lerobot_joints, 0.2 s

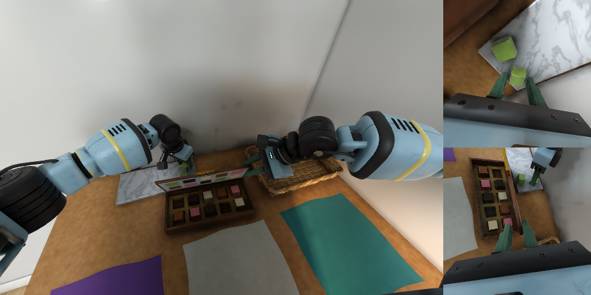R joints 112 53 -90 119 -99 49 -36, 502 -119 149, 30 55 -78, 90 10 42, 22. L joints 102 19 -82 69 71 -75 15, 640 94 39, 18 -12 -97, 56 83 0, 40. Torso joints 397. Base. Head -6 43. Camera 200 -8 526, 73 -7 -68, -10 -99 0
{"right_j1.pos": 112.3, "right_j2.pos": 53.3, "right_j3.pos": -90.5, "right_j4.pos": 119.2, "right_j5.pos": -98.9, "right_j6.pos": 48.8, "right_j7.pos": -35.9, "right_grip.pos": 20, "left_j1.pos": 101.7, "left_j2.pos": 19.0, "left_j3.pos": -81.6, "left_j4.pos": 68.9, "left_j5.pos": 71.5, "left_j6.pos": -75.1, "left_j7.pos": 15.2, "left_grip.pos": 36, "t1.pos": 396.7, "forward.pos": 0.0, "left.pos": 0.0, "turn_left.pos": 0.0, "pan.pos": -5.8, "tilt.pos": 42.9}

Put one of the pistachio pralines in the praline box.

{"right_j1.pos": 112.3, "right_j2.pos": 53.3, "right_j3.pos": -90.5, "right_j4.pos": 119.2, "right_j5.pos": -98.8, "right_j6.pos": 48.8, "right_j7.pos": -35.9, "right_grip.pos": 20, "left_j1.pos": 101.4, "left_j2.pos": 18.9, "left_j3.pos": -81.7, "left_j4.pos": 68.6, "left_j5.pos": 71.2, "left_j6.pos": -74.8, "left_j7.pos": 15.0, "left_grip.pos": 36, "t1.pos": 396.8, "forward.pos": -0.2, "left.pos": -0.1, "turn_left.pos": 0.0, "pan.pos": -5.9, "tilt.pos": 42.9}
